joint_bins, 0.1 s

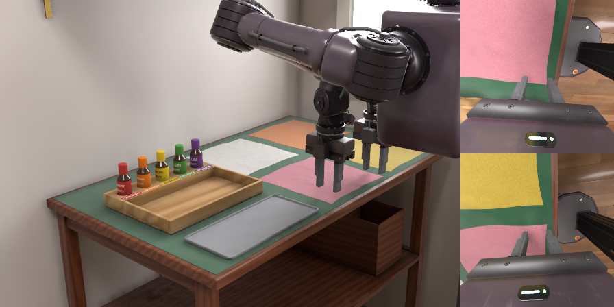R joints 106 54 -127 138 -67 -12 -98, 294 -199 27, 0 0 -100, -100 4 0, 37. L joints 103 9 -114 120 -65 0 106, 306 1 39, 0 0 -100, -100 4 0, 40. Torso joints 684. Base. Camera -446 1172 598, 64 -70 -33, -74 -67 -3

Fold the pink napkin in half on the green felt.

127 128 127 127 129 127 127 86 126 127 126 127 129 126 127 92 128 128 128 128
